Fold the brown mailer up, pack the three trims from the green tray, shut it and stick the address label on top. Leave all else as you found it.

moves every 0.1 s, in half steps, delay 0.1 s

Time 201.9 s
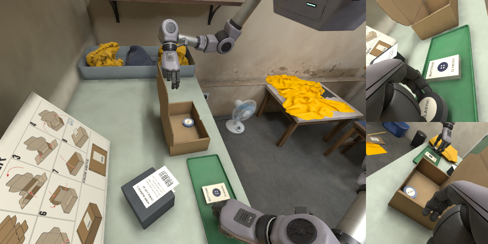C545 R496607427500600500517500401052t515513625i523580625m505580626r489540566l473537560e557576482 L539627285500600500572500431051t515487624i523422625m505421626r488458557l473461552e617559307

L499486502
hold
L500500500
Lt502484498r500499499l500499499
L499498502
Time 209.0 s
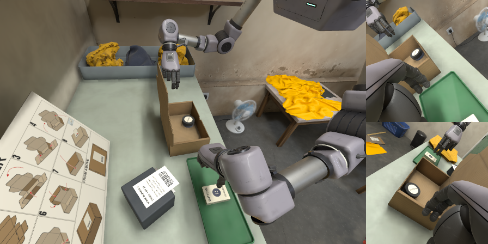C545 R496607427500600500517500401052t515513625i523580625m505580626r489540566l473537560e557576482 L530616317500600501520501402081t515501624i525405626m505406626r489460566l473462559e605565316

L514520466
L507510481
hold
hold
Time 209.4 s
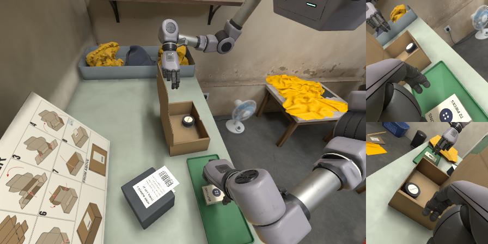C545 R495607427500600500517500401052t515513625i523580625m505580626r489540566l473537560e557576482 L534620308500600501520501402081t515501624i525405626m505406626r489460566l473462559e605563313

hold
L502520504500502500500t500498500i500501500m500501500
L506540506500504500500t500495500i500504500m500504500
L507554504500504500500t500495500i500504500
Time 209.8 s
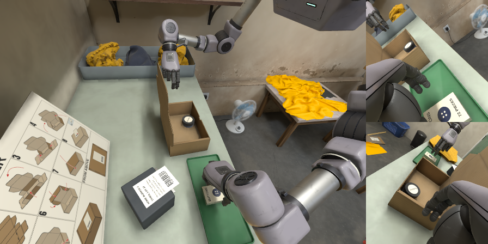C545 R495607427500600500517500401052t515513625i523580625m505580626r489540566l473537560e557576482 L534623309500600500519500402079t515500624i525406626m505406626r489460566l473462559e605563314

L503556502t500495500i500504500m500505500
L502546501500502500500t500495500i500504500m500505500
L502536501t500495500i500504500m500505500
L500520500t500495500i500505500m500505500
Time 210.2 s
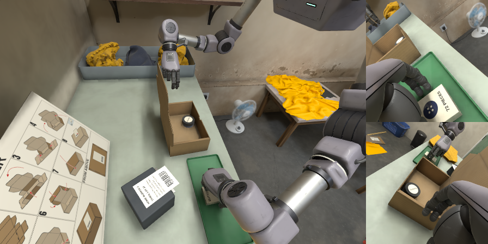C545 R495607427500600500517500401052t515513625i523580625m505580626r489540566l473537560e557576482 L535634309500600501517501401067t515494624i524412625m505412626r489460566l473462559e602565317

L500506500t500496500i500505500m500505500
Lt499495500i500505500m500505500
Li500505500m500505500
Lt499495500i500505500m500505500
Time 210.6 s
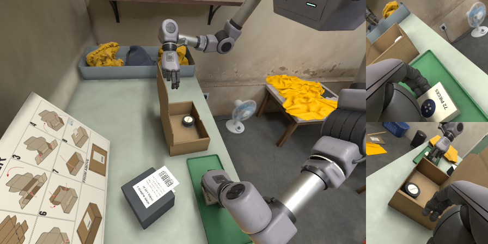C545 R495607427500600500517500401052t515513625i523580625m505580626r489540566l473537560e557576482 L534635309500600501516501401059t516491624i524418625m505416625r489460566l473462559e601565317

Li500505500m500505500
Lt500495500i500505500m500505500
L502502501t500499500i500500499m500505500
L502492501m500505500
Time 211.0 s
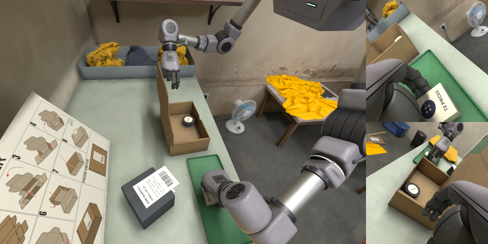C545 R495607427500600500517500401052t515513625i523580625m505580626r489540566l473537560e557576482 L534635309500600500517500401053t515489624i523421626m505421625r489460566l473462559e601565317

L502476501m500501500
L500460500t500493499i500503500m500502499l500500499
L501454498t501487499i500506500m500504499r500500497l500500497
L500462500500500500500t501484499i499508500m500507499
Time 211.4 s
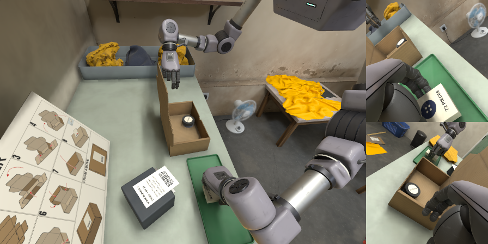C545 R495607427500600500517500401052t515513625i523580625m505580626r489540566l473537560e557576482 L535629309500600500517500401052t515488624i523421625m505422625r489460566l473462559e603565316

L500474500r500500497l500500498
L500486500t501485498i499509499m500508498r500500497l500500498
Ll500500498
Lt501485498r500500497l500500498
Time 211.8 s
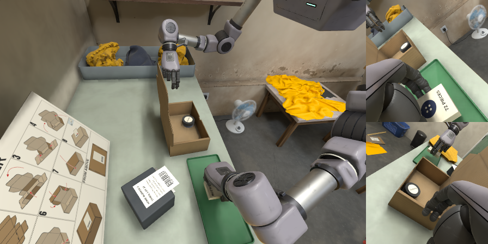C545 R495607427500600500517500401052t515513625i523580625m505580626r489540566l473537560e557576482 L535624309500600500517500401050t515487624i523422625m505423625r489460561l473462556e605564315

hold
L498496503r500499497l500499498
L493486515
L487474532
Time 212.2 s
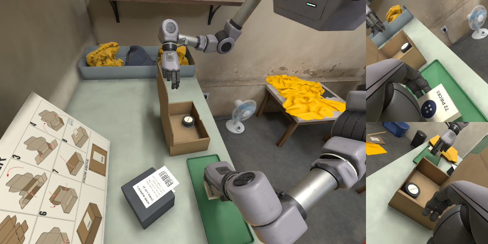C545 R495607427500600500517500401052t515513625i523580625m505580626r489540566l473537560e557576482 L534624310500600500517500401050t515487624i523422625m505423625r488459558l473462553e605564315

L479460550r500499498l500499498
L473448563500498500500
L469452570500490500500
L466464575500482500500
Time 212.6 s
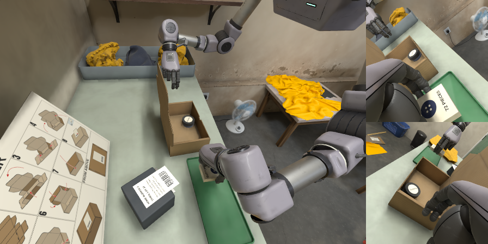C545 R495607427500600500517500401052t515513625i523580625m505580626r489540566l473537560e557576482 L530614321500600499518500402050t515487624i523422625m505423625r488458556l472461551e605566317

L468482572503474499500
L469494563503468499500
L469498558502464501500
L469500558500464500500
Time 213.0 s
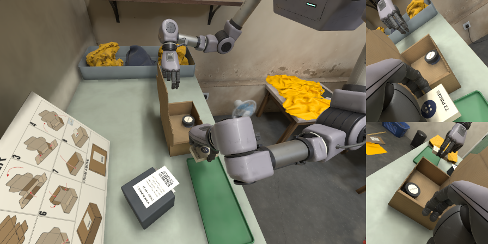C545 R495607427500600500517500401052t515513625i523580625m505580626r489540566l473537560e557576482 L522611336500600500538500408050t515487624i523422625m505423625r488458556l472461551e604570324

L471500559500466500500
L468500560499466502500
L468500560501464503500
L469498558502466501500
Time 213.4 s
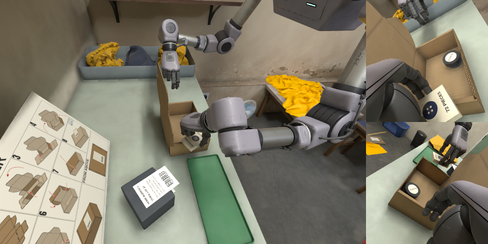C545 R495607427500600500517500401052t515513625i523580625m505580626r489540566l473537560e557576482 L516611349500600500561500421050t515488624i523423625m505423625r488458556l472461551e605575334

L472500558500466500500
L472504558500466500500
L474522554500470500500
L476542544499474502500
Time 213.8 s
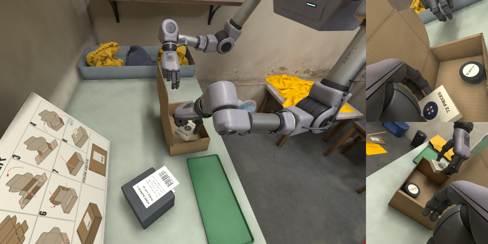C545 R495607427500600500517500401052t515513625i523580625m505580626r489540566l473537560e557576482 L509612361501600500579500439050t515487624i523423625m505423625r488458556l472461551e604579347

L486562527499484502500
L497570510
L501570498
L501562498
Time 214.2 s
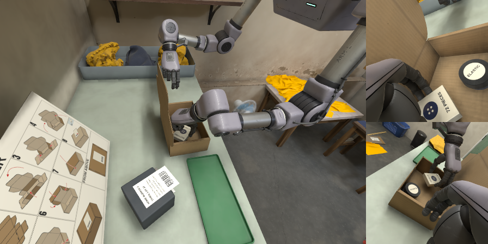C545 R496607427500600500517500401052t515513625i523580625m505580626r489540566l473537560e557576482 L507625366500600500585500447050t515487624i523423625m505423625r488458556l472461551e604581356

L502548501
L500534500
L501520498
hold
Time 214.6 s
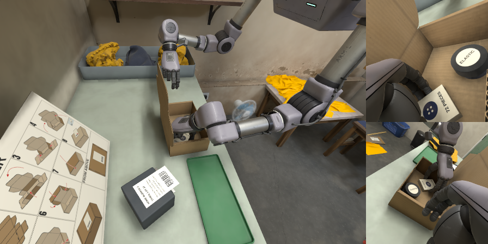C545 R495607427500600500517500401052t515513625i523580625m505580626r489540566l473537560e557576482 L507634366500600500585500447050t515488624i523423625m505424625r488458556l472461551e605581357

hold
Lt500488499i500505499m500504499r500499500l500499500
Lt500496500i500502500m500502500
Lt500501500i500499500m500499500r500501500l500501500
Lr500501500l500501500
Li500499500m500499500
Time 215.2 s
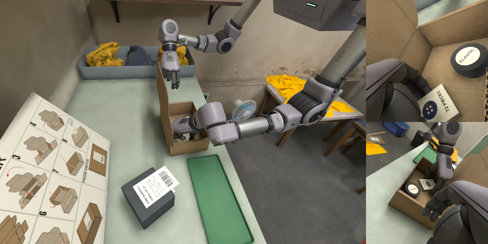C545 R495607427500600500517500401052t515513625i523580625m505580626r489540566l473537560e557576482 L507635366500600500585500447052t515489624i523422625m505423625r488458556l472460551e605581357

Lt500501500i500499500
Lt500503500i500497500m500497500
L500500500t500506500i501491500m500491500r500501503l500501502
Lt500508500i501489500m500488500r500501505l500501504
Lt500509500i501487500m500489500r500500507l500501506
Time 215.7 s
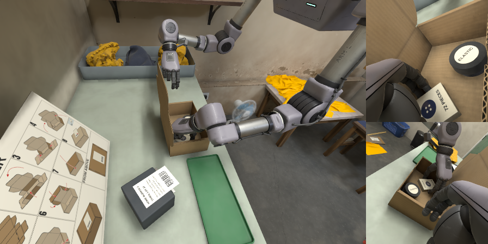C545 R495607427500600500517500401052t515513625i523580625m505580626r489540566l473537560e557576482 L507635366500600500585500447060t515493624i524418625m505418625r488459556l473461551e605581357

Lt500505500i501493500r500501506l500501505
Lt500501500r500501505l500500504
Ll500500502
Li500501500
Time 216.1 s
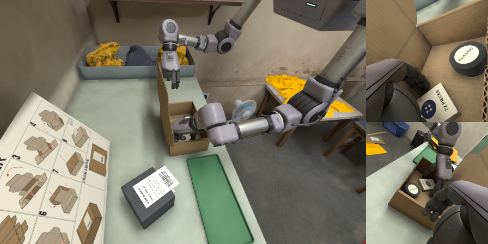C545 R495607427500600500517500401052t515513625i523580625m505580626r489540566l473537560e557576482 L507635366500600500585500447079t515500624i525406625m505407625r489460564l473462558e605581357

L500496500l500500501
L502478501
L503454502
L505428503
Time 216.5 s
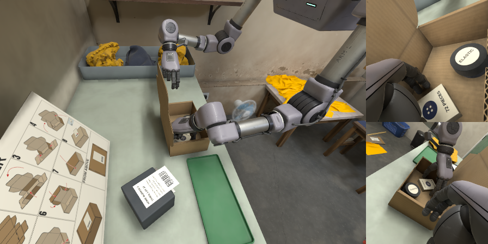C545 R495607427500600500517500401052t515513625i523580625m505580626r489540566l473537560e557576482 L507633366500600500585500447077t515500624i525407625m505407625r489460566l473462559e605581357

L506414501502500501500
L509416485505498508500
R500502496 L511430462510496515500
R505504480 L515458441513494524500
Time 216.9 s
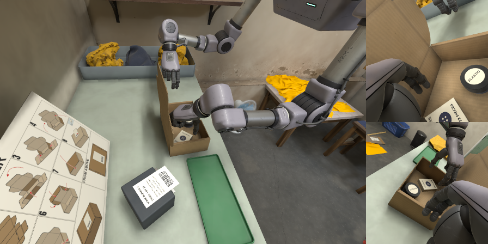C545 R495607428500600500517500401052t515513625i523580625m505580626r489540566l473537560e557576482 L508616366497600501585503447077t515500624i525407625m505407625r489460566l473462560e607581354

R509506459 L514482427516492528500
R513508440500502500500 L513494421516490531500
R512508426 L510496417517490534500
R514510419 L512498418517490534500
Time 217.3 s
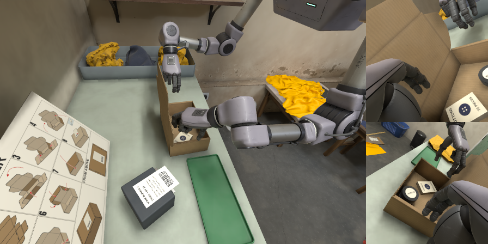C545 R497608420500600500517500401052t515513625i523580625m505580626r489540566l473537560e559577475 L510610352477597511585525453077t515500624i525407625m505407625r489460566l473462560e619578339

R515512418 L513498417517490534500
R516512421500502500500 L512498418517488534500
R516512423 L510500422515488533500
R512524435 L508502432512490526500
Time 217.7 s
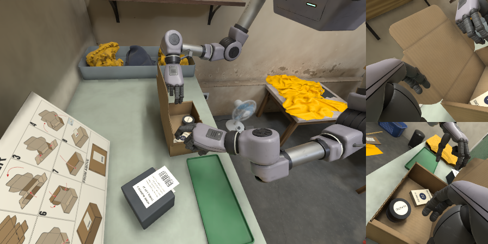C545 R500610402500600500516500401052t515513625i523580625m505580626r489540566l473537560e562577460 L512608336454586521578551464077t515500624i525407625m505407625r489460566l473462560e629575331

R508538449 L505504449509490520500
R502554473 L502504473
R500562493 L501504491
R499566502
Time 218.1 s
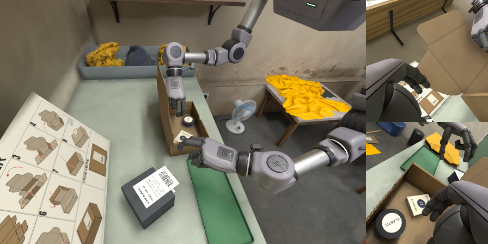C545 R502618391500600500515500401052t515513625i523580625m505580626r489540566l473537560e564575452 L513607325441577524571564472077t515500624i525407625m505407625r489460566l473462560e631574331

R499562502
R500554500
R498544499
R497532501
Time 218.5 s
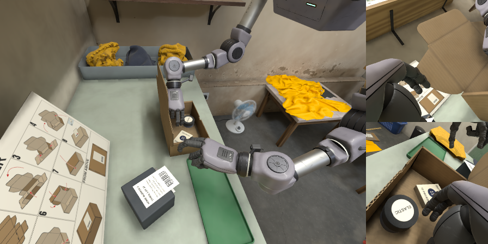C545 R502632391501600500515500401052t515513625i523580625m505580626r489540566l473537560e562575453 L513608325440577523572564472077t515500624i525407625m505407625r489460566l473462560e631574331

R499522502
R501524503
R503530502
R504532505
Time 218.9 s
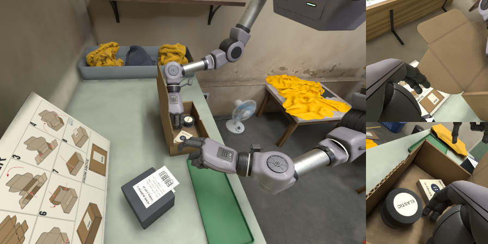C545 R501635391500600500515500401053t517512625i523580625m505579625r489540566l473537560e561575453 L513608325440577523572564472077t515500624i525407625m505407625r489460566l473462560e631574331

Rt497503500m500502501
Rm500503501
Rt496504500i500502501
Rt496505499m500504501
Rt495505499
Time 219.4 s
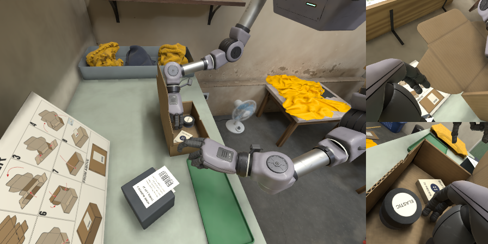C545 R501635390500600500515500401053t517511624i523579625m505579625r489540566l473537560e561575453 L513608325440577523572564472077t515500624i525407625m505407625r489460566l473462560e630574331

Ri500502501 L503498499
Rt494506500m500504501 L504498498
Ri500502501
hold
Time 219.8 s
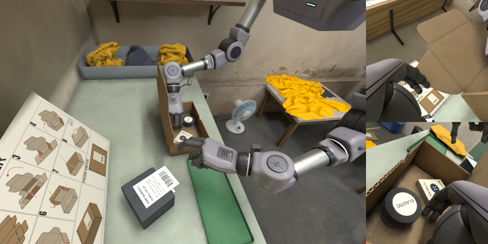C545 R501635390501600499515499401054t517511624i523580625m505580625r489540566l473537560e561575453 L513608325440577523572564472077t515500624i525407625m505407625r489460566l473462560e631574331

Rt493507500m500504501
hold
Rt492504500i500505500m500507501 L490498497
R507532504i501505500 L473496491
Rt492503500i501506500m500507501 L448494485
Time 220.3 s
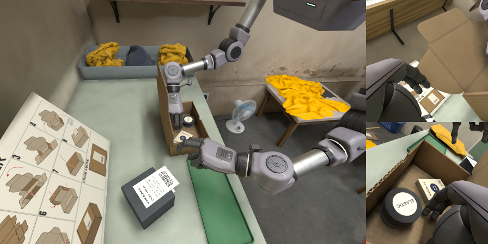C545 R501635391501600500514500401054t517512624i524581625m505581625r489540566l473537560e561575453 L511607324440577523572564472077t515500624i525407625m505407625r489460566l473462560e630574331

Rt491503500 L427494481
Rt491502501i501506501m500507502 L442494495
Rt491502500 L485496521500500500500
Rt490501500i501506501m500507502 L527502537
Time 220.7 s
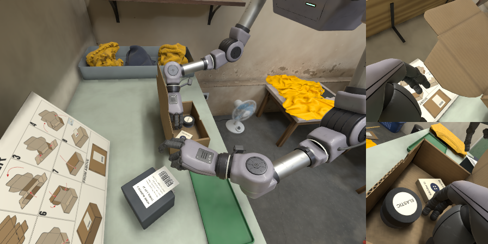C545 R501635391501600500514500401054t517513625i524581625m505582625r489540566l473537560e561575453 L499606323440577524571564472077t515500624i525407625m505407625r489460566l473462560e616575331

Ri501507500 L552502534
Rt490500500 L561502535
Rt491500499i501508499 L560504548
Rt491500499i501507500m500508502 L543500564499508502500i500498500
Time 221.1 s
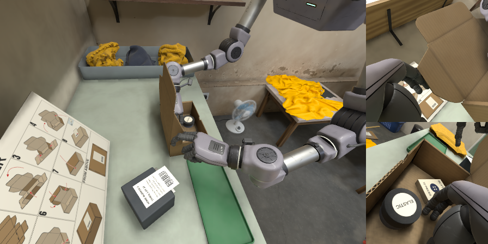C545 R501635390500600500514500401056t514511625i524583626m505582625r489540566l473537560e561575453 L509607331440577523572564473077t515500624i525409625m505407625r489460566l473462560e627576334

Rt492501499 L517496571499520502500i500497500
Ri500502500 L491492569500528500500
R506532506500498500500t494500499 L472492565500534500500
Rt495500500i500501500m500509502 L462496554500534500500i500495499
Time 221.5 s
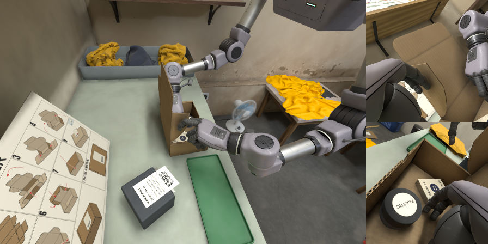C545 R501635390500600500514500401058t512511624i524586625m505582625r489540566l473537560e561575453 L511606346444576532567565462076t515500624i524409626m505407625r489460566l473462560e630578339

Rt496500500i500500501 L452498541500534500500
Ri500499500 L448500527501528498500i500496499
Rt497500500 L451502515499520497500i500500501m500497501
Ri500498500m500509502 L466504505498512499500i500502500
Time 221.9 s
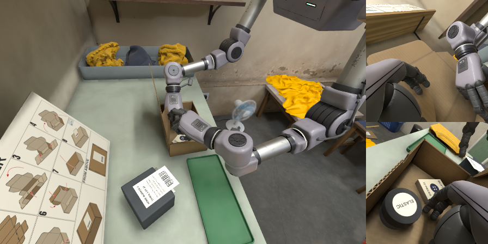C545 R501635390500600500514500401058t512511624i524586625m505582625r489540566l473537560e562575453 L501606354452576544557565449078t515500624i525405625m505409625r489460566l473462560e612579342

Rt498500500i500497500 L486502501m500496501
Rm500510502 Li500501500
Rt499500500i500496500 L500502500m500496500
L506502501m500496500
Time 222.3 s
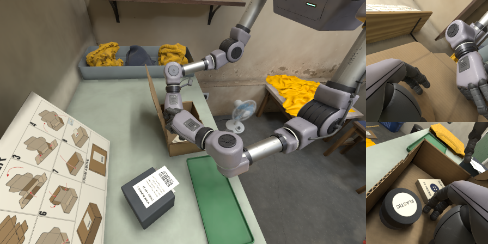C545 R501635390499600499514500401058t513511624i524586625m505582625r489540566l473537560e562575453 L498606355454576545555564446077t515500624i525406625m505408626r489460566l473462560e605578342

Rt500500501i500495500 L513500506499498497500m500496500
Rm500511502 L521498508498496496500
Rt500500501i499495500 L524496510
R509520508 L524498510497496498500
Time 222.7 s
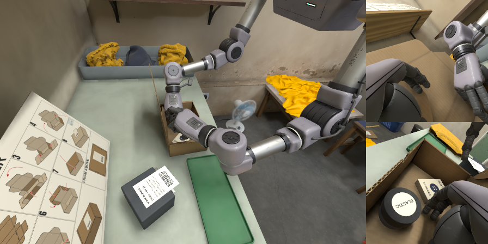C545 R500635390499600500515500401058t514511624i524584625m505583625r489540566l473537560e561575453 L501606356454578543556563447079t515500624i525406625m505406625r489460566l473462560e609579342

R509502508499500497500t500500501i500495501 L524498510
R509472505497502493500 L524498510499498497500m500499500
R505434499494502494500t501500500i500501500m500505501 L524498510498496496500
R498408496494502494500i500503499m500494499 L520496510498496496500
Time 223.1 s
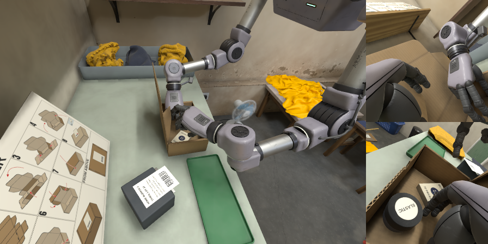C545 R502631391502600498514498401060t514511625i523579626m505592627r489540566l473537560e562576454 L507605358455579541559561447079t515500624i525406625m505405625r489460566l473462560e615579343

R497402501494504494500t501500499m500491498 L520496512496496495500m500501500
R495414523491506495500i500502500 L520498517494498491500m500502500
R491444558488512497500 L519500523489498487500
R484470588486516501500m500498500 L516498531487498483500
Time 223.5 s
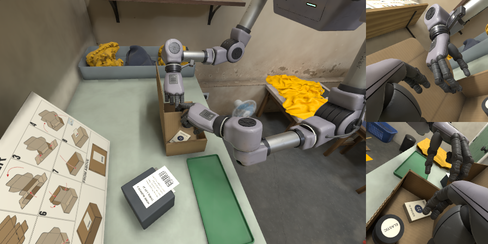C545 R501612393504600492510491401058t515511624i524583625m505584625r489540566l473537560e563576455 L511604360458583536563555446078t515500624i525406625m505406625r489460566l473462560e621580343

R481488601484518504500 L513498536484498481500
R482494595482520506500 L510498537481498477500
R482498576482524506500 L508500537481498477500
R483500555481526507500 L501506536481498477500
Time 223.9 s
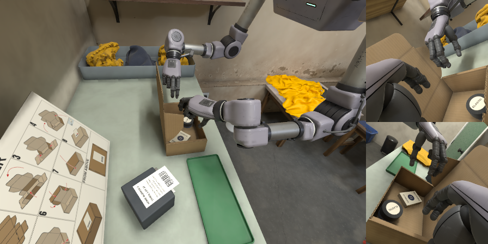C545 R497608413499598479496479402057t515511624i524583625m505583625r489540566l473537560e565579475 L514604368471593524572538441078t515500624i525406625m505406625r489460566l473462560e621580346

R486502538480528509500 L495514539480498476500
R488502528480528509500 L486522538481498474500
R487502525480528509500 L480530537481500474500
R486502522481528507500 L477530533483500478500
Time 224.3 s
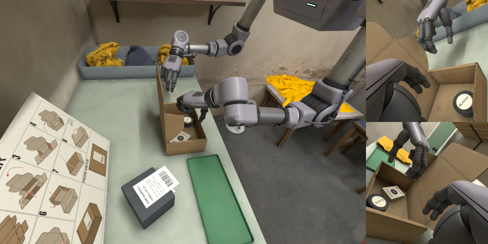C545 R493608420488594467478465409057t515511624i524583625m505583625r489540566l473537560e573580487 L513608375488599510578515439078t515500624i525406625m505406625r489460566l473462560e614582357

R488502520480528506500 L480526530485500482500
R489502519480528509500 L486518519488500488500
R489502519480530509500 L492508509
R489502519480528509500
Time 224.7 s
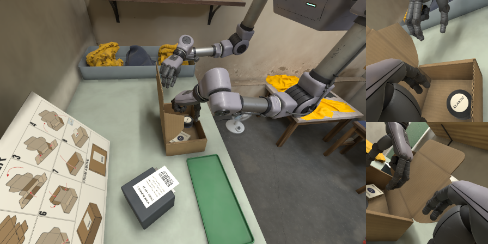C545 R490608424475587457462451422057t515511624i524583625m505583625r489540566l473537560e581580492 L509613381500600500579500438078t515500624i525406625m505406625r489460566l473462560e605582367

R490502517480528509500
R490502517483526508500
R491502515484524507500
R494502510491516504500
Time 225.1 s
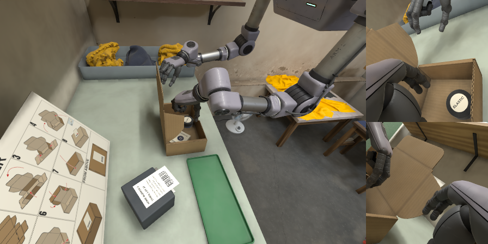C545 R487607428461579452451438438057t515511624i524583625m505583625r489540566l473537560e589581492 L510613380500600500579500438078t515500624i525406625m505406625r489460566l473462560e604582368

R498502503496506502500
hold
hold
hold
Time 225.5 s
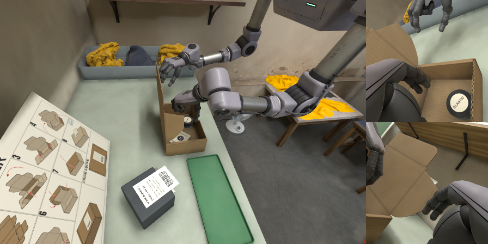C545 R486608429458577452449436443057t515511624i524583625m505583625r489540566l473537560e592581490 L510613380500600500579500438078t515500624i525406625m505406625r489460566l473462560e604582368

hold
hold
L498502499
hold
L500502500
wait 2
Rt500498500i500501500m500502500 L500518504501504498500
